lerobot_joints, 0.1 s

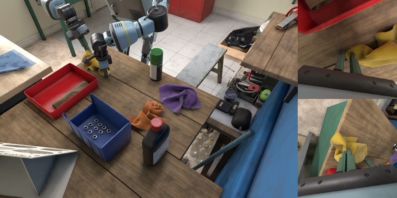R joints 103 36 -85 109 -100 65 46, 486 -54 76, 10 42 -90, -45 83 33, 2. L joints 108 21 -95 71 89 -80 0, 582 119 13, -6 -4 -100, -76 -64 7, 15. Torso joints 402. Base. Camera 1253 670 750, -60 -26 -75, -39 92 -1
{"right_j1.pos": 102.9, "right_j2.pos": 36.1, "right_j3.pos": -84.7, "right_j4.pos": 108.8, "right_j5.pos": -99.8, "right_j6.pos": 65.4, "right_j7.pos": 46.0, "right_grip.pos": 2, "left_j1.pos": 107.9, "left_j2.pos": 21.1, "left_j3.pos": -94.9, "left_j4.pos": 71.3, "left_j5.pos": 88.6, "left_j6.pos": -79.6, "left_j7.pos": 0.5, "left_grip.pos": 13, "t1.pos": 401.7, "forward.pos": 0.0, "left.pos": 0.0, "turn_left.pos": 0.0}

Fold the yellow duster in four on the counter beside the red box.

{"right_j1.pos": 102.9, "right_j2.pos": 36.1, "right_j3.pos": -84.6, "right_j4.pos": 108.6, "right_j5.pos": -99.6, "right_j6.pos": 65.4, "right_j7.pos": 45.9, "right_grip.pos": 0, "left_j1.pos": 107.6, "left_j2.pos": 21.1, "left_j3.pos": -95.0, "left_j4.pos": 70.6, "left_j5.pos": 88.4, "left_j6.pos": -79.1, "left_j7.pos": -0.2, "left_grip.pos": 9, "t1.pos": 401.5, "forward.pos": 0.1, "left.pos": -0.1, "turn_left.pos": 0.0}
